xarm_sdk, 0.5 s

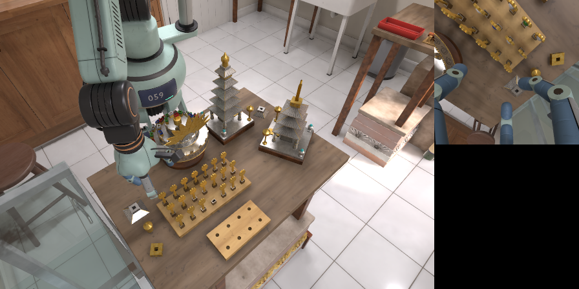R 468 -177 121, -2 4 -100, 37 -93 -5, 68, tips 0 -70 146, 24 14 147, -25 14 147. Base. Camera 856 -201 655, -57 31 -76, 51 86 -3
arm.set_servo_cartesian([467.5, -176.7, 120.9, -177.2, 0.1, 21.9])
arm.set_gripper_position(409)
arm.move_thumb(0.0, -69.6, 146.5)
arm.move_index(24.3, 14.1, 146.9)
arm.move_middle(-25.0, 14.4, 146.8)
base.move(0.0, 0.0, 0.0)

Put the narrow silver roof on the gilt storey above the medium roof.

arm.set_servo_cartesian([451.8, -226.3, 52.1, -178.2, -0.2, 7.9])
arm.move_thumb(0.0, -69.8, 146.5)
arm.move_index(24.4, 14.2, 146.8)
arm.move_middle(-24.8, 14.3, 146.7)
